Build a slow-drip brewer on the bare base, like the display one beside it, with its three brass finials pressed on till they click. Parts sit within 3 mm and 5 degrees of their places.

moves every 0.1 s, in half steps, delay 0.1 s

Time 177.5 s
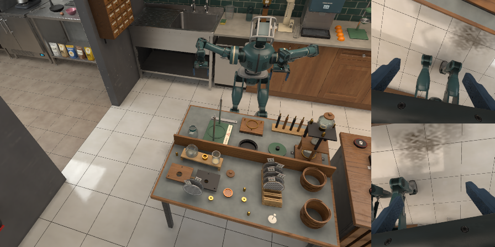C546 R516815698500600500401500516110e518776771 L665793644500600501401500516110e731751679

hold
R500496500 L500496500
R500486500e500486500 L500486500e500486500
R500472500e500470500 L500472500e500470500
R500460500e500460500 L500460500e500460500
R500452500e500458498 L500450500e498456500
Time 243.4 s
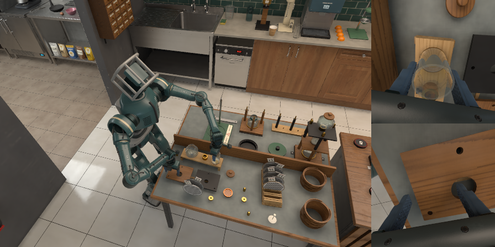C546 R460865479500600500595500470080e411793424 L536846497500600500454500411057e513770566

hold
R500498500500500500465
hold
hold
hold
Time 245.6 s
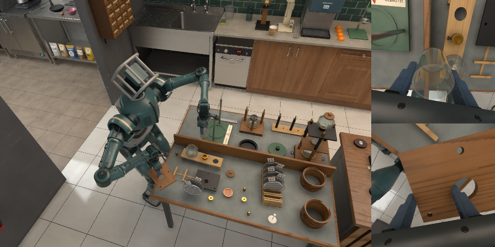C546 R437833462500600500550501413061e379775416 L515807528500600500454500411057e515745602

R489440442500568500500 L446450577e477484579
R488438445500570500500 L446448577e473486576
R488440445500570500500 L448450576e470490574
R489442447498566501500 L452456572e468494567
R490444448498562501500 L457460562e472498557
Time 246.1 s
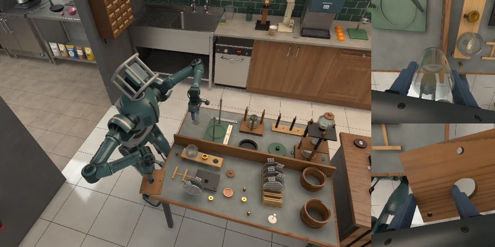C546 R434817447500600501486501401061e365767419 L501794549500600500454500411057e508741623

R491456459500550500500 L468470545e477500542
R494470472500534500500 L478480530e485502526
R499484485498518501500 L490490515e492500514
R500494496
L500498500
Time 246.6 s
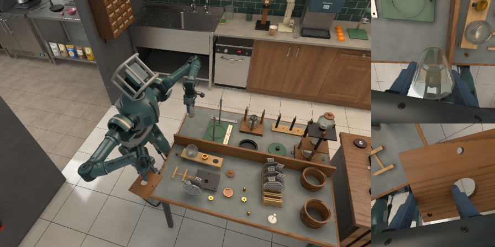C546 R433808439500600500454500411061e361765420 L494788559500600500454500411057e503741634

hold
hold
B498501498
B494503493
B490506488
R498498501499500498500 B487509483
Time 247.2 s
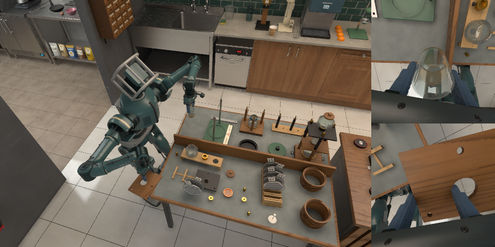C546 R431808439499600500453500412061e359765421 L494788559500600500453500412057e503741634

B483511479
B480513474
B476516470
B472519465
B469521461
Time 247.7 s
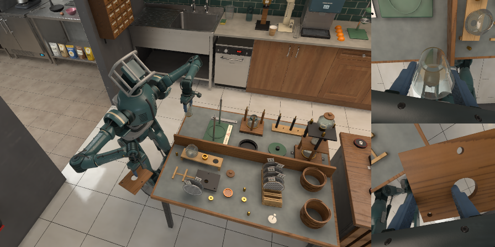C546 R416808448500600500446500416061e342765436 L489788561500600500446500416057e504741635

B466523457
B463525453
B460527449
B458529445
B455531442
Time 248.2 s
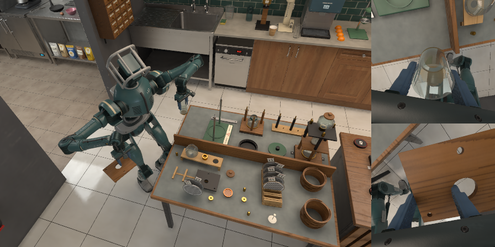C546 R388808468500600500432500426061e314765469 L479788567500600500432500426057e507741637

B452533439
B450535436
B449537433
B447538430
B445539428
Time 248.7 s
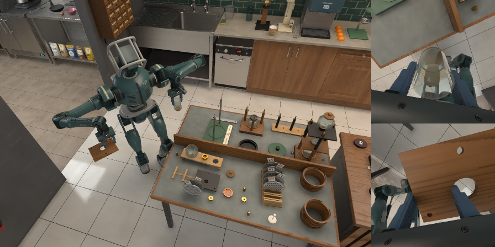C546 R353808507500600500415500447061e279765534 L467788580500600500415500447057e513741640

B443540427
B442541425
B441542423
B440543422
B440544422
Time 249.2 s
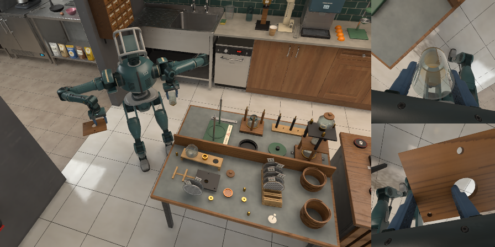C546 R330808553500600500405500470061e266765591 L459788594500600500405500470057e518741641

B440544421
B439544421
B439544421
B440544421
B440543421
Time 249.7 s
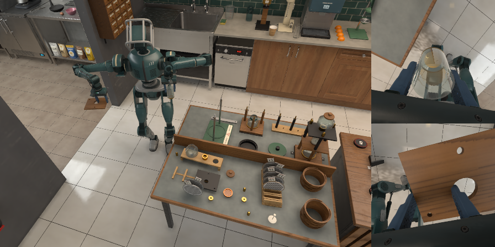C546 R319808612500600500400500500061e270765668 L454788613500600500400500499057e525741641

B441542423
B442542424
B443541426
B444540427
B445539429
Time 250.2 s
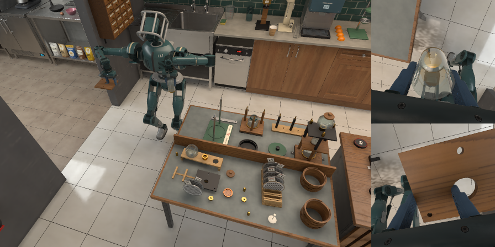C546 R326808670500600500404500529061e294765738 L455788632500600500404500529057e531741638

B447537432
B449535435
B452534437
B454532440
B456530444
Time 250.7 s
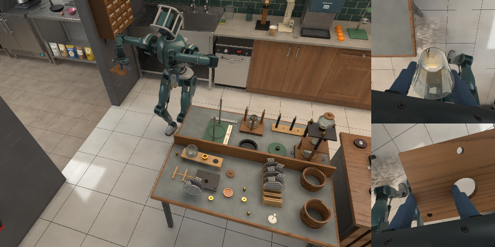C546 R346808718500600500415500552061e332765791 L461788648500600500415500552057e535741635

B459528447
B462526451
B465524455
B468522459
B471519463
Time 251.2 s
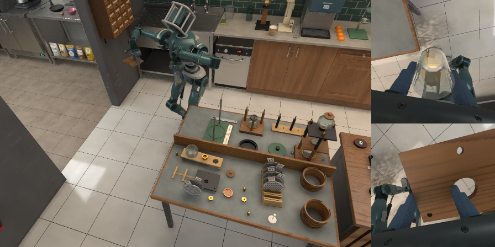C546 R368808750500600500426500568061e369765824 L468788659500600500426500568057e538741631

B474517467
B477515472
B481512477
B485509482
B489507486
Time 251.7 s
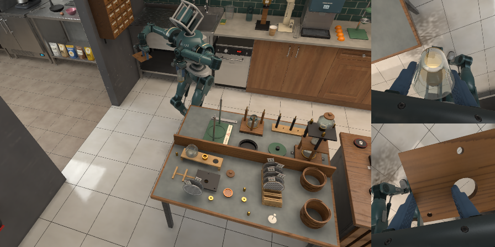C546 R385808767500600500435500576061e395765841 L473788665500600500435500576057e539741629

B493505490
hold
hold
hold
hold
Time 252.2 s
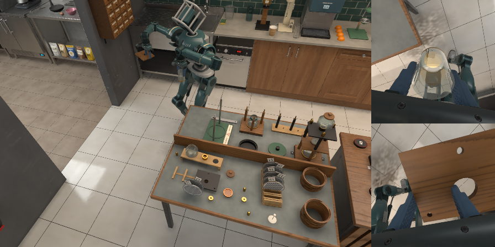C546 R389808771500600500437500578061e401765844 L474788666500600500437500578057e540741628

hold
hold
B500502503
B501505508
B502509514
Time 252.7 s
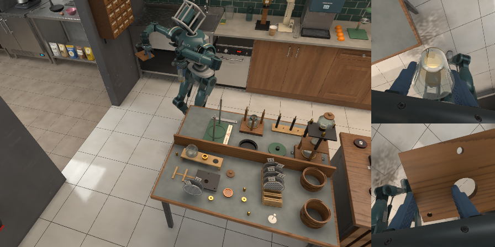C546 R389808770500600500437500578061e401765844 L475788666500600500437500578057e540741628

B502512519
B502515524
B503518529
B504521533
B504524537
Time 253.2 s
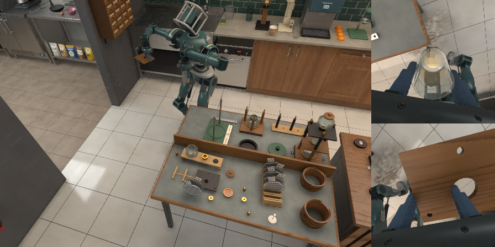C546 R392808756500600500431500573061e398765830 L485788658500600500431500573057e553741625

B504527541
B504529545
B504531549
B504533552
B505535555
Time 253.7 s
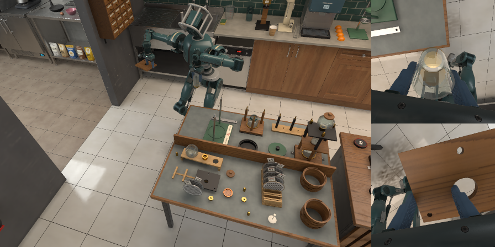C546 R401808725500600500420500560061e395765799 L509788644500600500420500560057e581741623

B505536557
B505537559
B505538560
B505539561
B505539562
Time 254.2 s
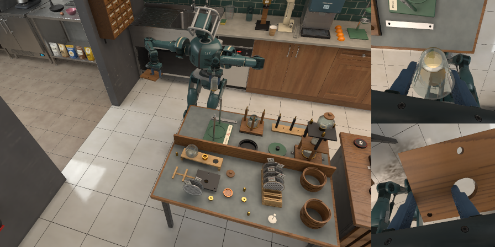C546 R421808687500600500409500542061e399765758 L544788631500600500409500542057e619741626

B505540562
B505540562
B505539561
B505538560
B505537558
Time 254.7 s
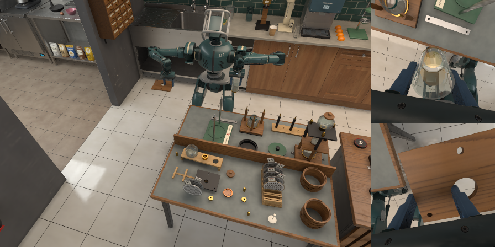C546 R452808652500600500402500519061e413765716 L584788626500600500402500519057e658741639

B505535556
B505534554
B504533552
B504531548
B504528544
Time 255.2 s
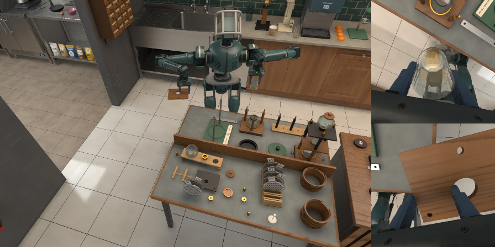C546 R485808627500600500400500498061e434765682 L620788630500600500400500498057e690741659

B504525540
B504523537
B503520532
B503517527
B502514523
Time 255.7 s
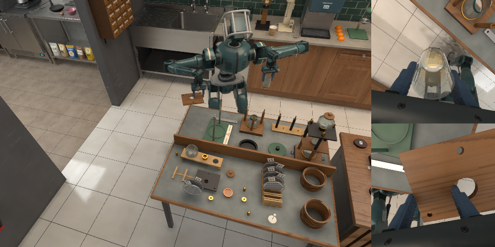C546 R511808615500600500401500483061e453765661 L644788637500600500401500483057e709741676

B502511518
B501508513
B501505507
hold
hold
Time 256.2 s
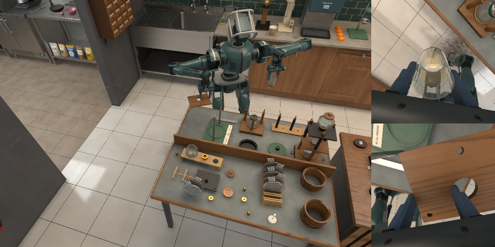C546 R523808611500600500403500477061e461765653 L654788642500600500403500477057e716741684

hold
hold
hold
R500468500
R504436499500502500500
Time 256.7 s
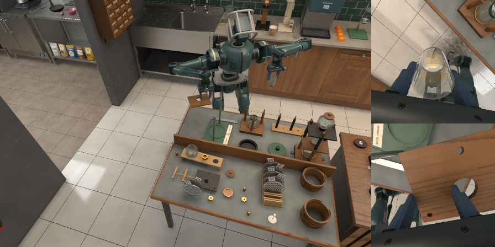C546 R522807611500600500403500477061e461765653 L654788642500600500403500477057e716741684

R517412495500504500500
R532404492500506500500
R554414485500508500500
R578436478500510500500e560466408
R596460471500510500500e567450416
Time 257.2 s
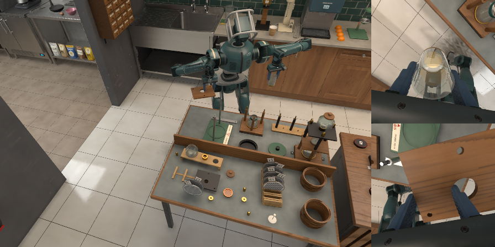C546 R534783607500600500401500484061e472760635 L654788642500600500403500477057e716741684

R603480469500510500500e568446429
R605492469500510500500e572442440
R607498469498510500500e577444447
R607500469498510500500e583460448
R607502467498510500500e590474450
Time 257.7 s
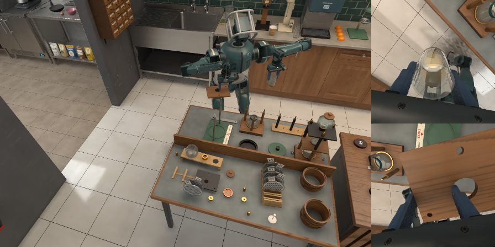C546 R560780600499600500400499493061e488748620 L654788642500600500403500477057e716741684

R607502467498510500500e593482454
R607500467498510498500e596486461
R607500469500510498500e601488468
R605502467500510500500e603488477
R605504467498510500500
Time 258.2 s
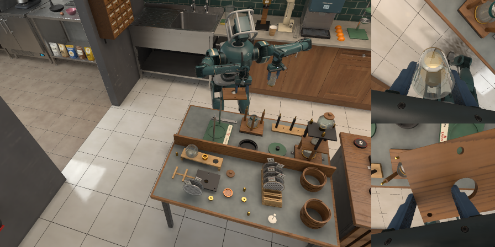C546 R589780592499600500400499502061e515742609 L654788642500600500403500477057e716741684

R607506467498510498500
R605516469498512498500
R601530468498512500500
R590552470500512500500
R577572475500514500500
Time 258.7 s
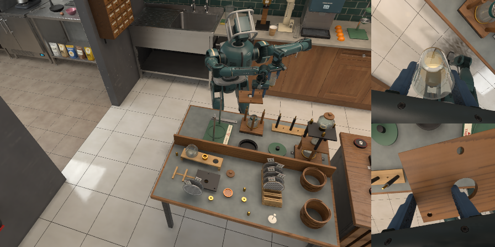C546 R617785583499600500401499513061e544742607 L654788642500600500403500477057e716741684

R557590479498514498500e554540503
R538600485498512498500e533546499
R518600492500510500500e515556495
R507594495500510500500
R500572498
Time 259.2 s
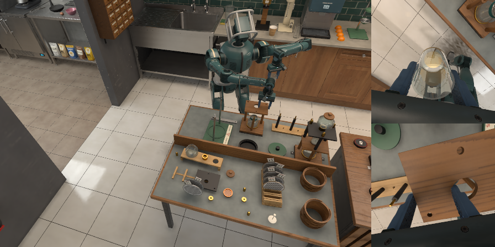C546 R629809580499600500403499525061e559754607 L654788642500600500403500477057e716741684

R498546500500504500500
R498522500
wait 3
R500498500
hold
hold
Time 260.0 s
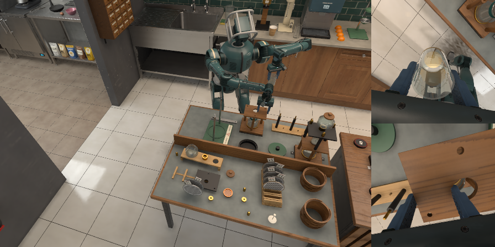C546 R629818580500600500404500528061e558761606 L654788642500600500403500477057e716741684

R503506515
R506512528502500500500
R506514530
R505512526
R503506515
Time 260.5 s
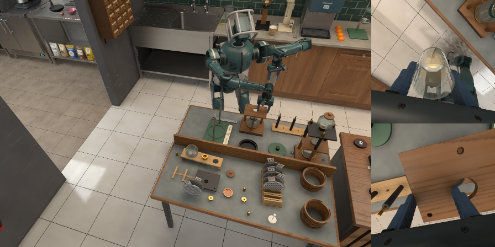C546 R630821585500600500404499527061e558762606 L654788642500600500403500477057e716741684

hold
hold
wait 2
R500506500
R500512500
R500514500
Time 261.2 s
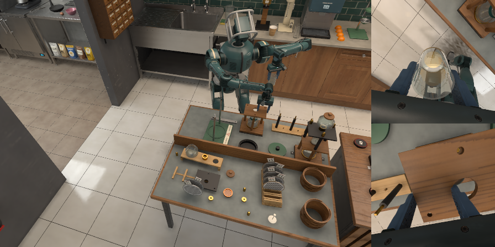C546 R630822586500600501404499527061e558762606 L654788642500600500403500477057e716741684

R500512500500500498500
R500508500
hold
hold
hold
R498514500
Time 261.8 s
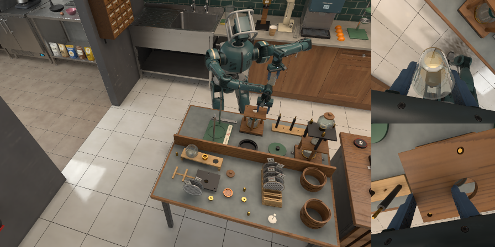C546 R630825586501600501404500528061e558764606 L654788642500600500403500477057e716741684

R498528500
R500534500
R500528500
R500518500
hold
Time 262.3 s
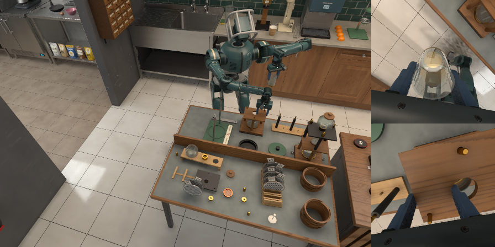C546 R630831586501600501404500527061e558768606 L654788642500600500403500477057e716741684

hold
hold
R500504500500500500513
hold
hold
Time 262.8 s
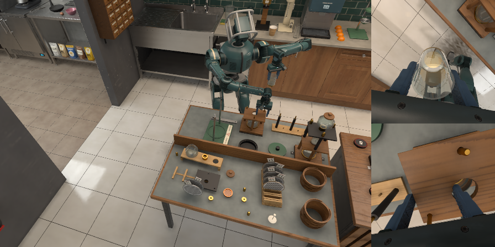C546 R630832586500600501404500528071e558768606 L654788642500600500403500477057e716741684

hold
hold
hold
R500484500
R500458500e498472500 Le500498500
R498432502e496456499
